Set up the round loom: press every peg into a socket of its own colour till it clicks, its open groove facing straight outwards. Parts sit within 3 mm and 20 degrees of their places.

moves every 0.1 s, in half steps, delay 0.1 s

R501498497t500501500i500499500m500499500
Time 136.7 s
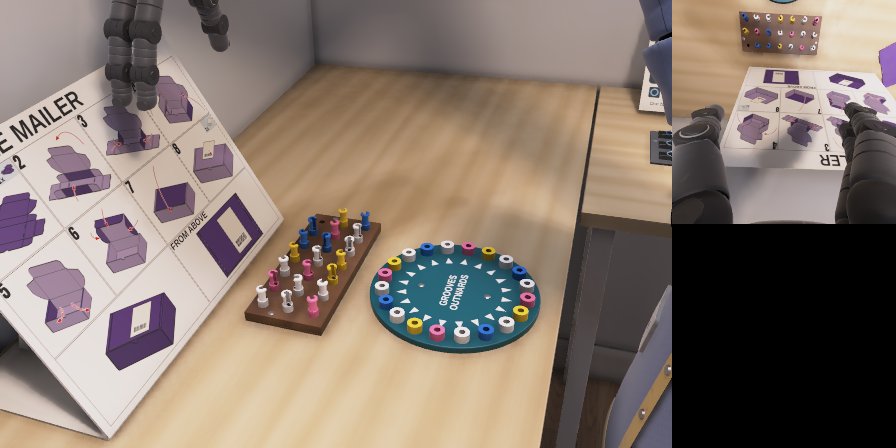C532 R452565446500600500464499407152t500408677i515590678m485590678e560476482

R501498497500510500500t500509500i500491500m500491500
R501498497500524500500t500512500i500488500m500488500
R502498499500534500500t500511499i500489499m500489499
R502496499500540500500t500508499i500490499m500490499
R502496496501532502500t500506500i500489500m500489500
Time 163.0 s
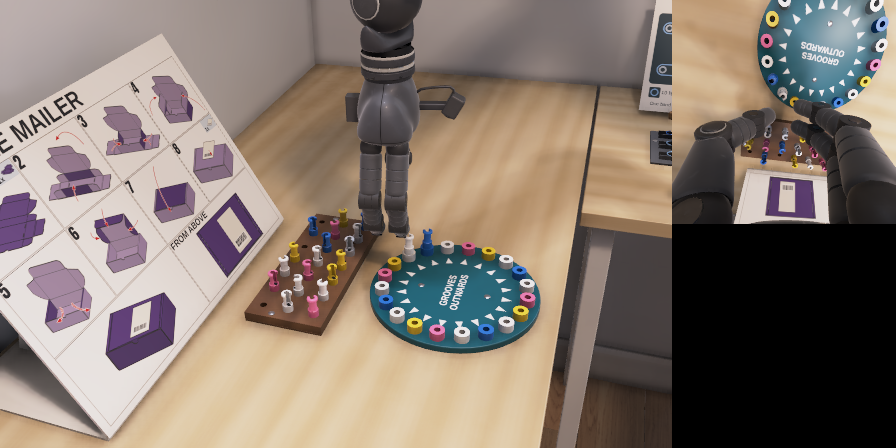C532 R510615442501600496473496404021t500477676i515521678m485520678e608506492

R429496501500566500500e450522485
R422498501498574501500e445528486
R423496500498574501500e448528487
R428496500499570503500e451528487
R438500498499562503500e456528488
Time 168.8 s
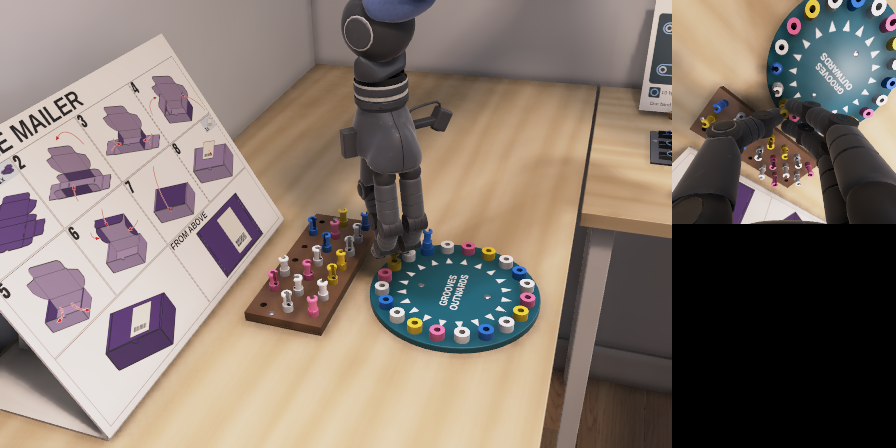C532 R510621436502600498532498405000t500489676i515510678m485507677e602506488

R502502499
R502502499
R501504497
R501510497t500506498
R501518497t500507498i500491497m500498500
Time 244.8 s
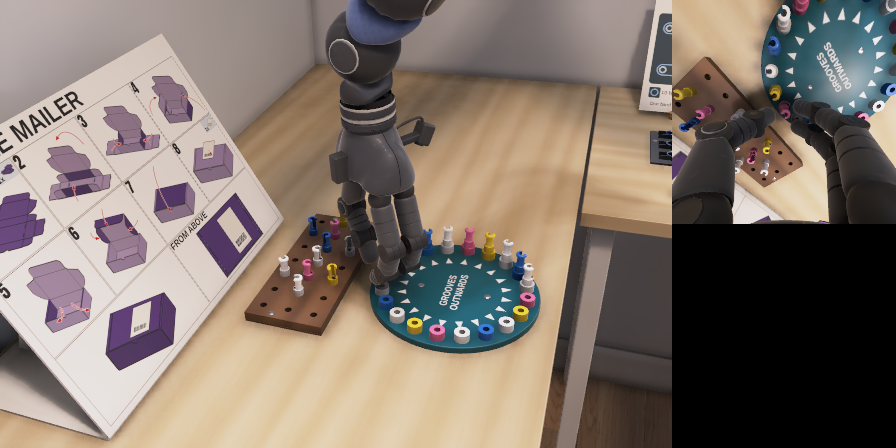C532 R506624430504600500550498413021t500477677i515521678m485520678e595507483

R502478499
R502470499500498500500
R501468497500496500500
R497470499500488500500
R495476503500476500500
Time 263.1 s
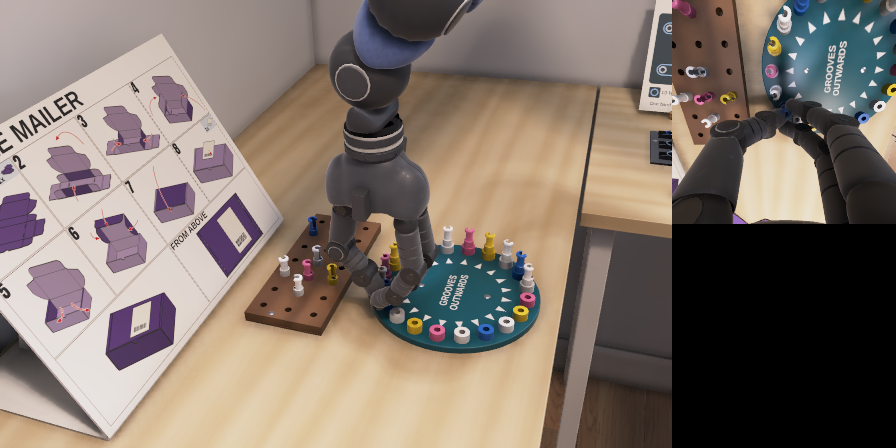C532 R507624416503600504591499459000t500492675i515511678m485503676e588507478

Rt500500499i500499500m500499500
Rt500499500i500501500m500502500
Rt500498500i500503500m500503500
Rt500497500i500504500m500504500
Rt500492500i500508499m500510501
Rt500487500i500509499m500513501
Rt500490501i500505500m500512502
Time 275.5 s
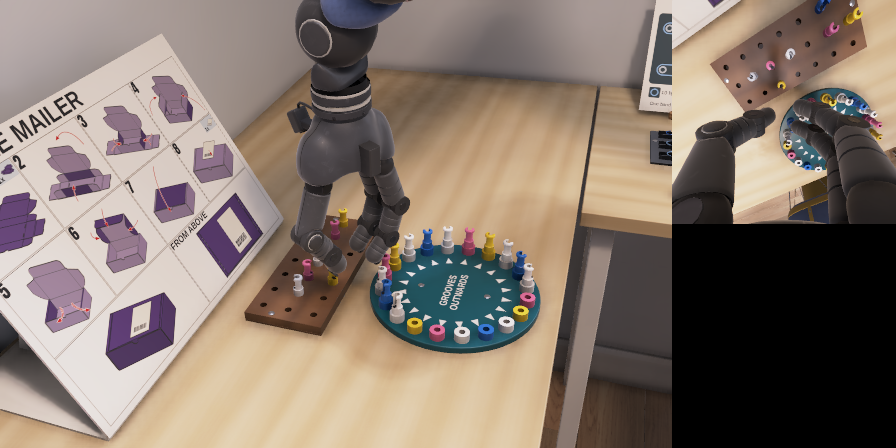C532 R498615422501600506575495566021t500477677i515521678m485521678e591495467

R482502517502454499500
R488508511500468500500e490510507
R494520506500482500500e482532527
R498522504e483536528
R500514500e488524515
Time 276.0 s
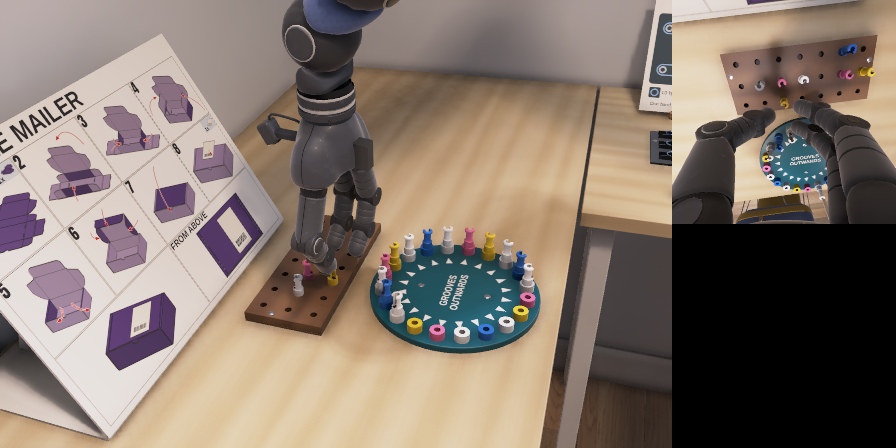C532 R494619427500600506550494586021t500477677i515521678m485521678e589499470

hold
hold
hold
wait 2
R501498497
R501504497t500505500i500495500m500496501
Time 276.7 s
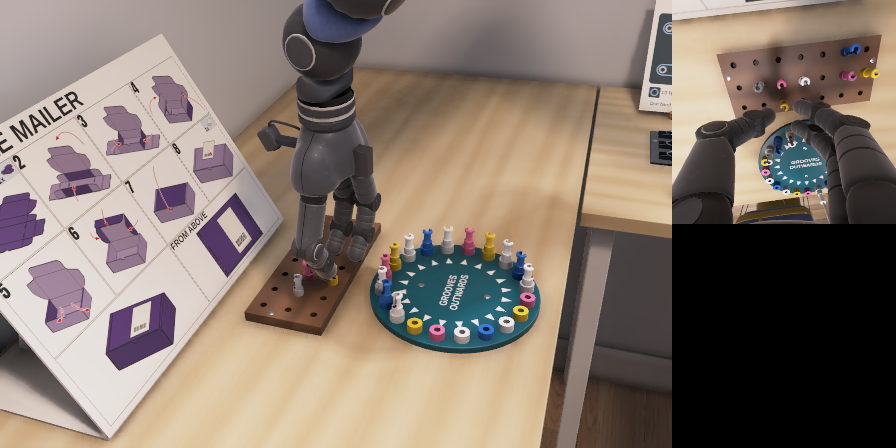C532 R494620427500600507550494586021t500477677i515521678m485521678e588502471

R502512499
R502518499t500506500i500495500m500495500
R502518499t500505500i500495500m500494500
R501514497t500505500i500495500m500494500
R501508497t500505500i500494500m500494500
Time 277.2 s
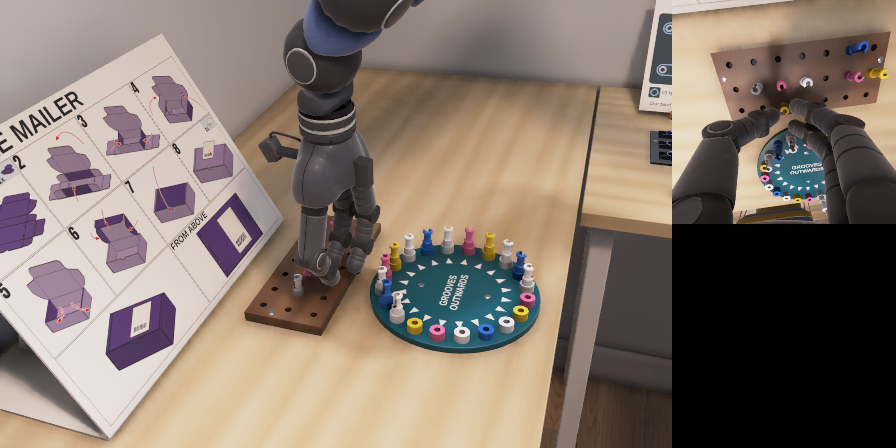C532 R494624427500600507550494586009t500484677i515515678m485516678e586504472

R501504497t500505500i500494500m500494500
Rt500505500i500494500m500495500
R502496499t500502499i500498499m500498499
R502492499t500504497i500495497m500498498
R501482497t500507496i500493496m500497497
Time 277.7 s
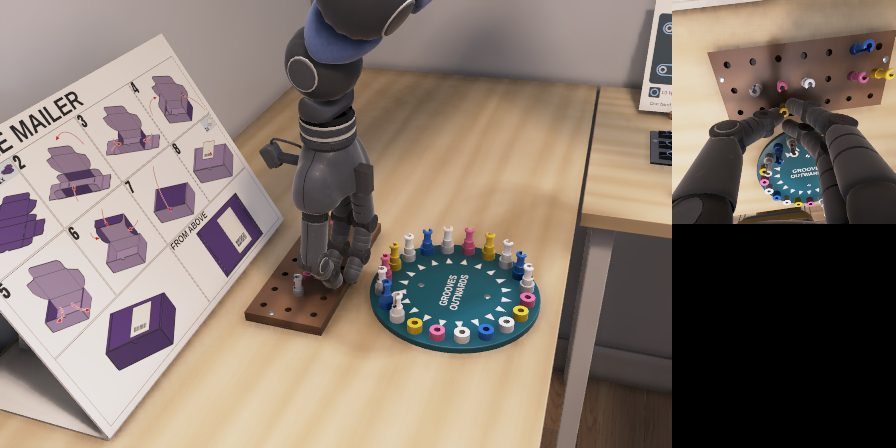C532 R494625427500600507550494586000t500489677i515511679m485508678e586504473

R501470497i500494497
R501464497i500493497m500497499
R502462496500504500500
R508464490500512500500i500492497
R515470483502522499500
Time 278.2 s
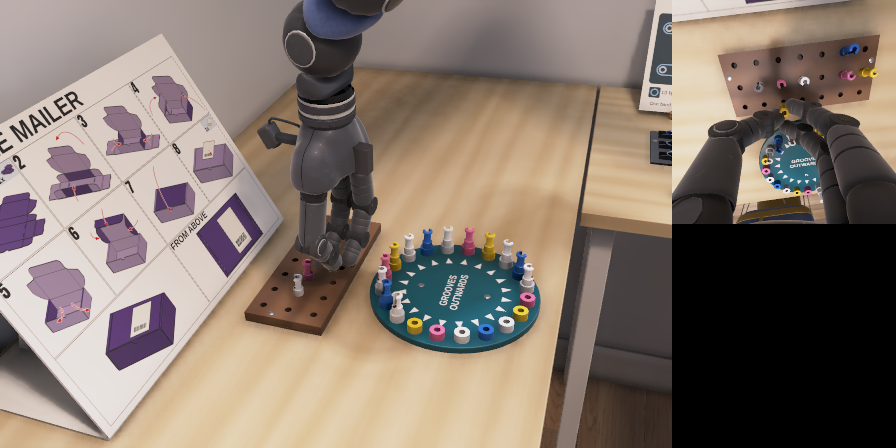C532 R494618426500600506551495586000t500490676i515511678m485505676e588501472

R523476473502536499500
R530486466503550501500e499500498
R534492461503560501500e496504501
R536496457502566499500e493504500
R537498458502568499500e501490487
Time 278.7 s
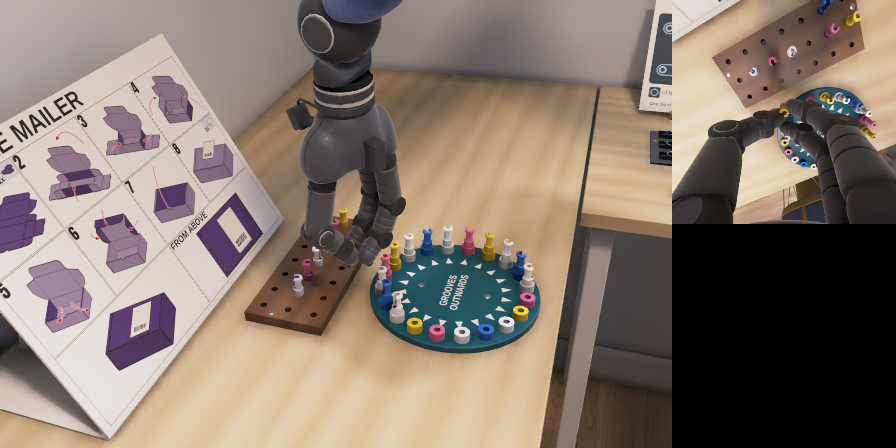C532 R500613419502600507580494560000t500490676i515511678m485505676e589500471

R537498458502568499500e502490489
R539496457499566498500e498504504
R537500461499564498500e495510511
R531502470501556497500e503496498
R524502475501544497500e504490492
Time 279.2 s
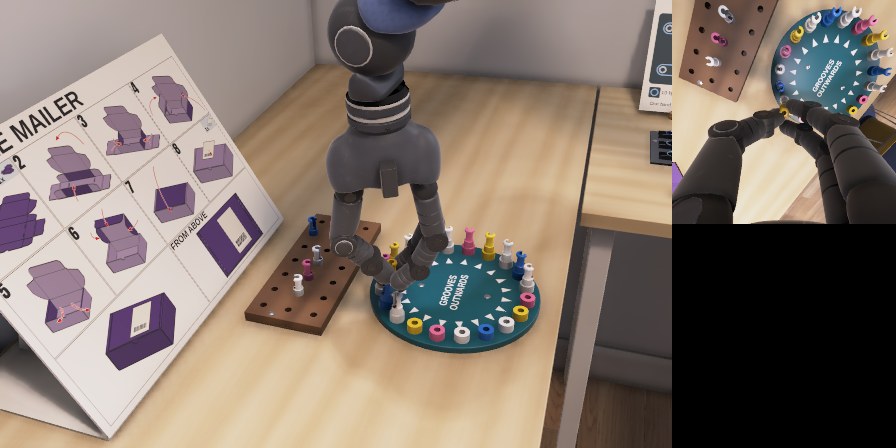C532 R510613408507600505600493501000t500490676i515511678m485505676e589499470

R517510482500528500500e498502501
R509522489500516500500
R504528495
R502526496
R502516499
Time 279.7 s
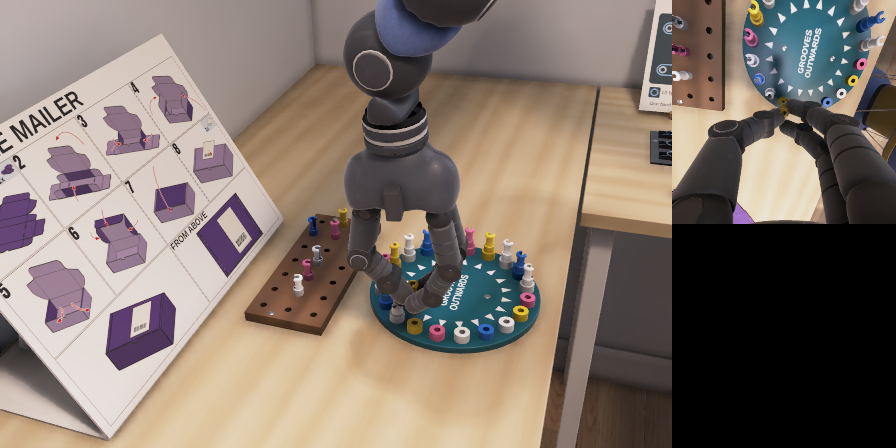C532 R514618405508600503597493477000t500490676i515511678m485505676e589499470

R502508499
hold
R501500497
hold
hold
hold
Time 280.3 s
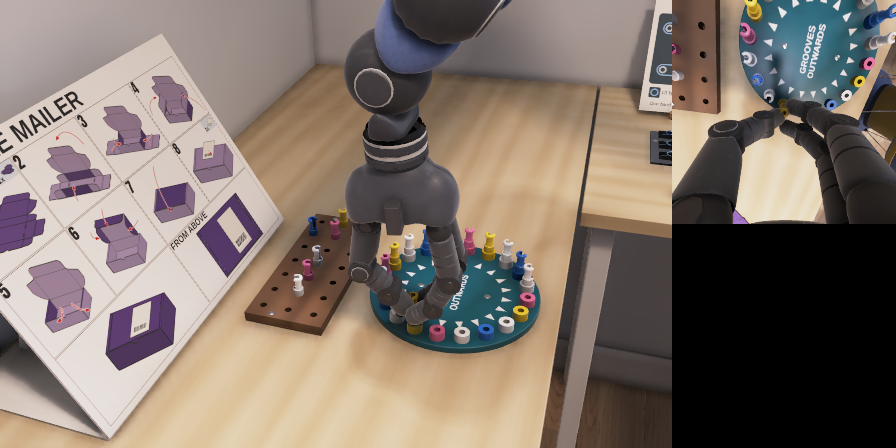C532 R514621404508600503597492477000t500490676i515511678m485505676e587501470

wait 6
R503500498501492502500t500510496i500488495m500495498
R505500497502482506500t500516493i500483492m500491496
R507500496502478506500t500517491i500485493
R505500497502478506500i500484493m500491496
R504500495502478506500t500511495i500488495m500495498
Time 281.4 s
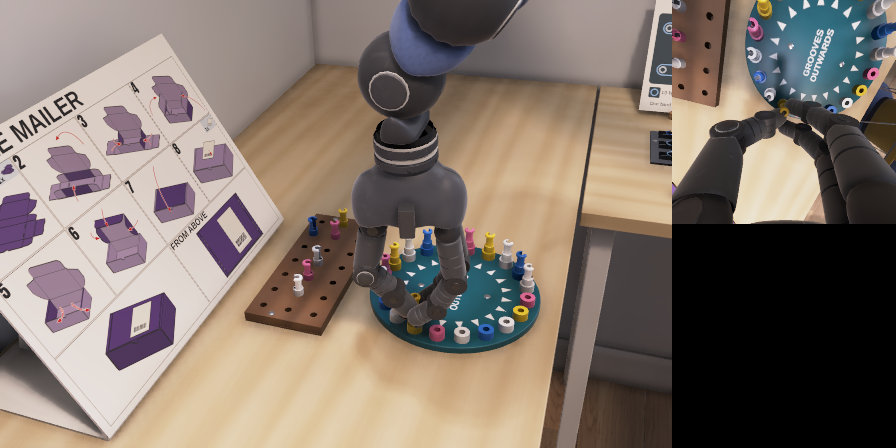C532 R515622404505600505599496490000t500492675i515510678m485503676e589500471

R505500497502480506500t500505498i500492497m500499500
R505500497501488504500e508498504
R501500497t500506497
R501502497t500507497
R501506497i500492497
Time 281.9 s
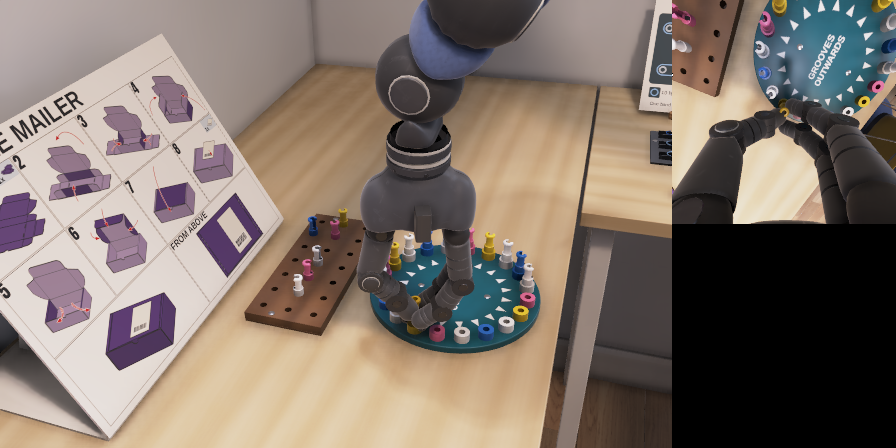C532 R515622404500600506600500502000t500491676i515511678m485504676e590499471

R502512499
R502518499t500509496i500491496m500497498
R502526499t500510496i500489496m500496498
R502530499t500512495i500488495m500494497
R503526501499500498500t500513494i500486495m500493497
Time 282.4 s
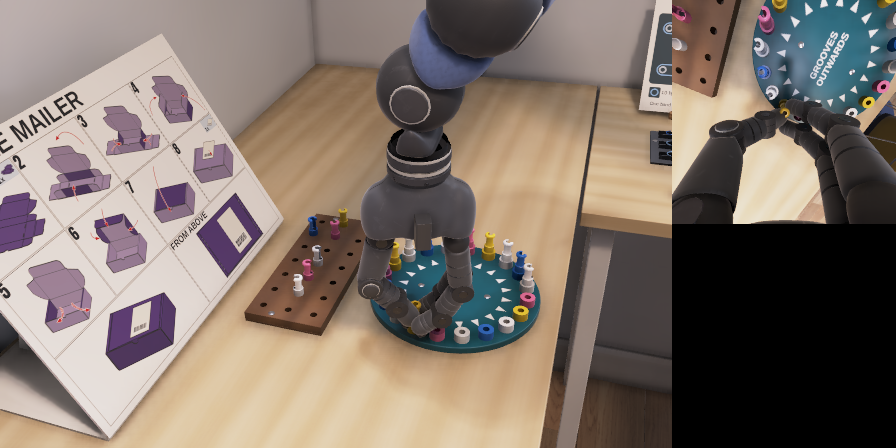C532 R515625404500600506600500502000t500492675i515511678m485504676e589500471

hold
R503508501
R503498501
R503496501m500493497e504498502
R502496499t500514494i500485494
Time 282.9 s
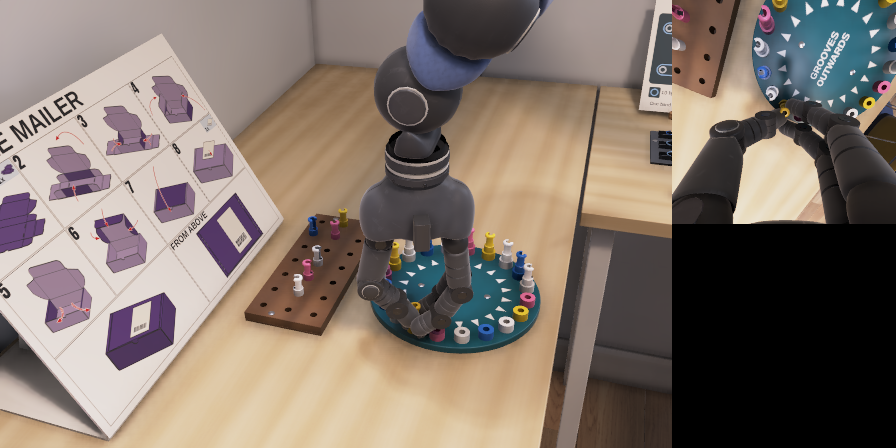C532 R515624404500600506600499502000t500493675i515511678m485503676e589501471

R502496499t500514493i500484493m500492496
Rt500515492m500491496
Rt500514493m500492496
Rt500515492i500483493m500491496
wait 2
Rt500508496i500492496m500496498
Rt500501500i500500499m500501500
R502498499t500499500i500502500m500502500
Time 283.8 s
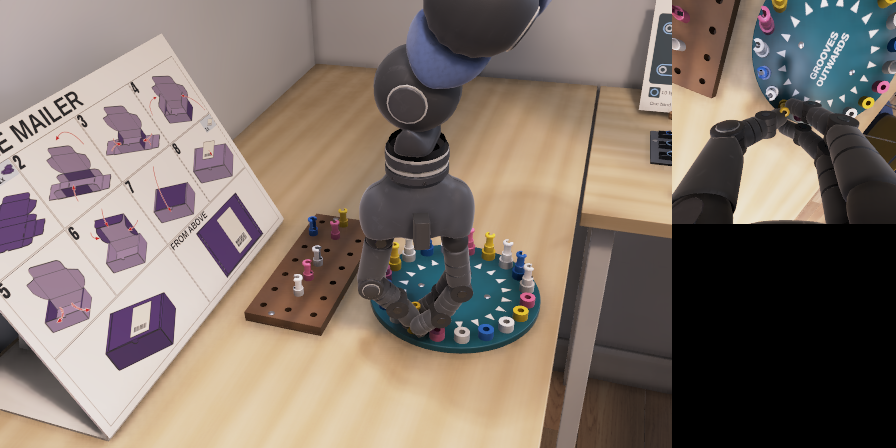C532 R515624404501600506600499502000t500492675i515512678m485503676e589500471

Rt500497500i500503500m500503500
Rt500496500i500503500m500503500
Rt500491501i500507500m500510501
Rt500486501i500507500m500513502
Rt500487501m500512502
Rt500494500
